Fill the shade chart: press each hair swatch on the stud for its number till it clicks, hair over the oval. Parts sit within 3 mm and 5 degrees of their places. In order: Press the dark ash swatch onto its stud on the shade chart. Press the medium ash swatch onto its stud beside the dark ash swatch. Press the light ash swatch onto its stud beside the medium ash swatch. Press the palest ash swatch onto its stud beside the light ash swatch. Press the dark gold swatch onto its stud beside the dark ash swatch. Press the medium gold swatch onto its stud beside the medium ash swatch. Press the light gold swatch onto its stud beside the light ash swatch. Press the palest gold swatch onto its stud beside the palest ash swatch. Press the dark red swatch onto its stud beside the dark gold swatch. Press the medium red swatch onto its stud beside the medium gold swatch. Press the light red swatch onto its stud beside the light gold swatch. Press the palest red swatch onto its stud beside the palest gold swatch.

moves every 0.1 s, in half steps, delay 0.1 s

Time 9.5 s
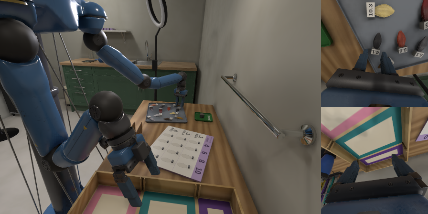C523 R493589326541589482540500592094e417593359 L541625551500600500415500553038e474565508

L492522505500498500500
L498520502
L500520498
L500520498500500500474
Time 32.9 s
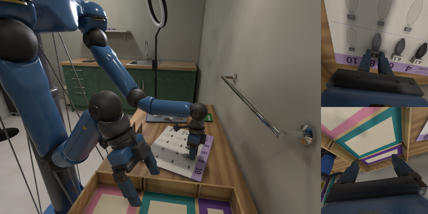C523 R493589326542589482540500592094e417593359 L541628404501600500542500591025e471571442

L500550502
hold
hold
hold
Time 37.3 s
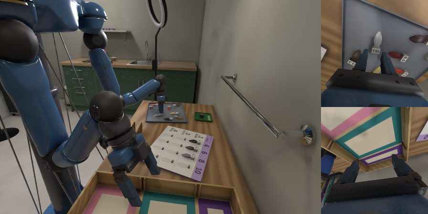C523 R493589326541589482540500592094e417593359 L503624520504600501488500599038e436592482

hold
hold
L500518500498500502500
L500536498496500506500
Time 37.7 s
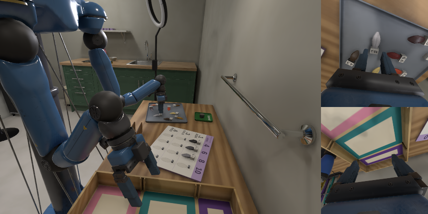C523 R493589326542589482540500592094e417593359 L503624520503600502487499599038e436592482

L500536498
L502526500500500502474
L500512500
hold
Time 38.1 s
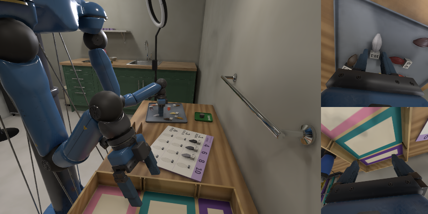C523 R493589326541589482540500592094e417593359 L503631520500600500487500599038e436592482

hold
L500500500
hold
L500498500
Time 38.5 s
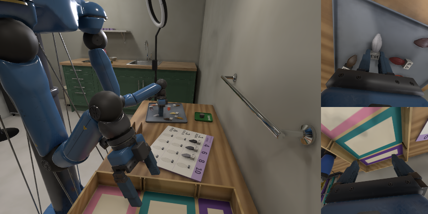C523 R493589326542589482540500592094e417593359 L503632520500600500487500599025e436592482

L500482500
L500462498500500498500
L503456484502502494500
L506460466505504488500
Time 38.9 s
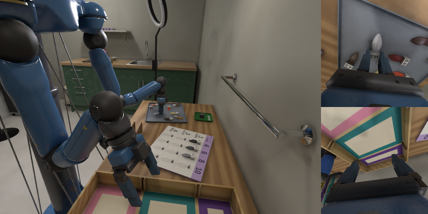C523 R493589326541589482540500592094e417593359 L503626520501600500487500599025e436592483

L512470441505506488500
L520480417503510492500
L525488398500514494500
L528492386498514496500
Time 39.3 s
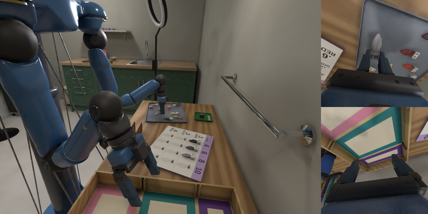C523 R493589326542589482540500592094e417593359 L507621505509600503493497600025e433593478

L529496380496514498500
L529500378496516500500
L529500378496516502500
L529500380496516502500
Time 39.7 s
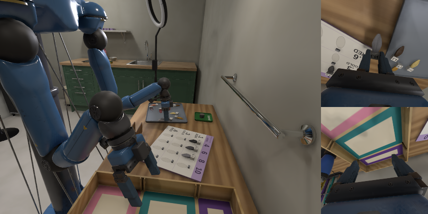C523 R493589326541589481540500592094e417593359 L513620479510600501505498600025e434593474

L529500380498516504500
L529500378498514504500
L529500378498514506500
L529500380499516508500
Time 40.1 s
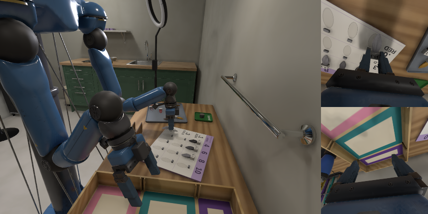C523 R493589326541589481540500592094e417593359 L519620452507600499516500599025e441591468

L529498378501516508500
L531498378501516508500
L531502378500514506500
L529504380500514502500
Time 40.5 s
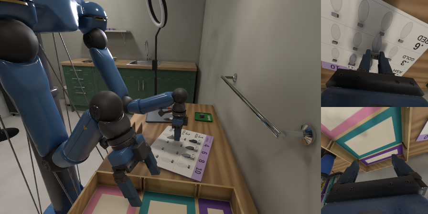C523 R493589326541589481540500592094e417593359 L526620425501600500527500596025e454586458

L529504378500516500500
L528506382498516500500
L525508400498512500500
L522508419498510500500
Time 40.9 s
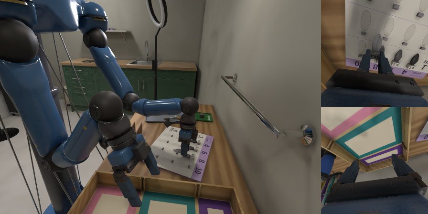C523 R493589326541589481540500592094e417593359 L531622400500600500538500592025e464576444

L516506445498508500500
L508504469
L503502486
hold
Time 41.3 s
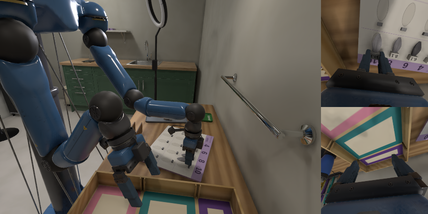C523 R493589326541589482540500592094e417593359 L534623389500600500542500591025e469569436

hold
L502512502
L504524502
L502526502
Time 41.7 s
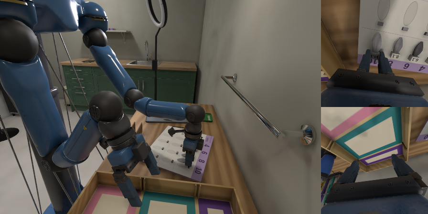C523 R493589326542589482540500592094e417593359 L534625389500600500542500591025e469569435

L500522500500500498500
L500524500
L500530500
L500534500
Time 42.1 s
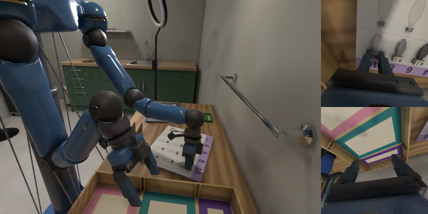C523 R493589326542589482540500592094e417593359 L534630389501600500542500591025e469569435

L500542502
L500524502
L500500502
L500494502
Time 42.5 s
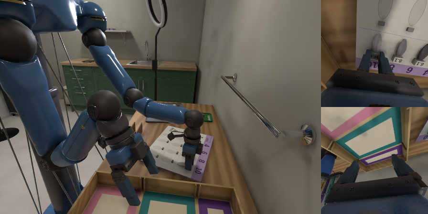C523 R492589326542589482540500592094e416593360 L534630389501600499542500591025e470568435

hold
hold
hold
hold
